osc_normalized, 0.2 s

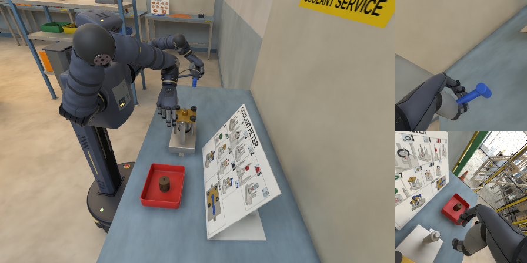R 404 -145 1041, 0 0 -100, 15 -99 0, 38, tips 15 20 124, 24 73 126, 6 73 125, -10 40 66, -21 38 58. L 431 331 1039, 1 0 -100, -99 -12 -1, 12, tips 15 -31 124, 25 -57 125, 8 -58 125, -10 -43 56, -22 -42 51. Base. Camera 571 -768 1497, -7 78 -62, 99 14 6

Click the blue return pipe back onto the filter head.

[0.031, -0.207, 0.000, -0.001, -0.010, 0.221, 0.21, 0.000, 0.000, 0.000, 0.000, 0.000, 0.000, 0.000, 0.000, 0.000, 0.000, 0.000, 0.000, -0.004, -0.001, 0.006, -0.015, 0.016, 0.017, 0.000, 0.000, 0.000, 1.00, 0.000, 0.000, 0.000, 0.000, 0.000, 0.000, 0.000, 0.000, 0.000, 0.000, 0.000, 0.000, 0.000, 0.000, 0.000, 0.000, 0.000, 0.000]
